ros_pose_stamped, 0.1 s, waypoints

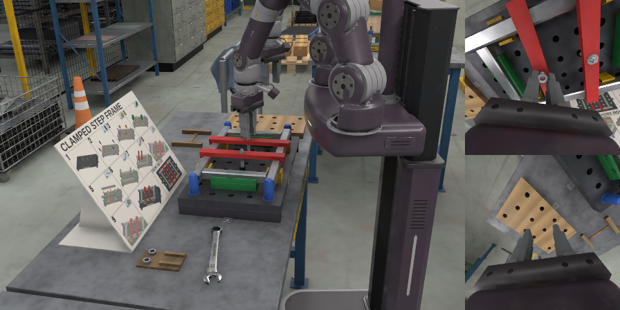R 233 -384 180, 0 0 -100, 75 67 0, 42. L 316 -71 110, 0 0 -100, 66 75 0, 19. Base. Camera 316 1304 643, 3 -91 -40, -100 -2 -3
right_pose: {position: {x: 0.2330, y: -0.3845, z: 0.1795}, orientation: {x: 0.409, y: 0.913, z: -0.001, w: 0.002}}
right_gripper: {position: 0.0416}
left_pose: {position: {x: 0.3164, y: -0.0710, z: 0.1098}, orientation: {x: -0.350, y: -0.937, z: 0.001, w: 0.002}}
left_gripper: {position: 0.0186}
base: {forward: 0.0000, left: 0.0000, turn_left: 0.000}

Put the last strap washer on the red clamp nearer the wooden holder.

right_pose: {position: {x: 0.2330, y: -0.3838, z: 0.1797}, orientation: {x: 0.404, y: 0.915, z: -0.002, w: 0.002}}
left_pose: {position: {x: 0.3161, y: -0.0709, z: 0.1037}, orientation: {x: -0.350, y: -0.937, z: 0.001, w: 0.002}}
left_gripper: {position: 0.0090}
